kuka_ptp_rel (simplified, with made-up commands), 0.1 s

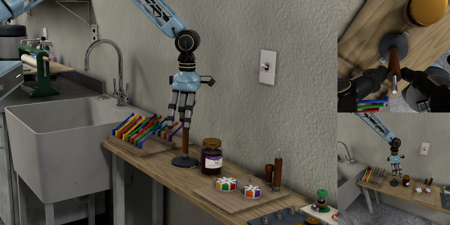R joints -38 54 -36 94 40 46 97, 761 165 175, 0 -1 -100, -38 -93 1, 17, tips 0 -21 175, 30 96 176, 0 20 177, -30 96 176. Torso joints 602. Camera 579 -1423 612, 7 96 -25, 100 -7 1

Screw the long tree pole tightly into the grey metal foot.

PTP_REL {A1 -0.26, A2 0.14, A3 -0.36, A4 -0.01, A5 0.30, A6 0.14, A7 1.38}
GRIP(2.4)
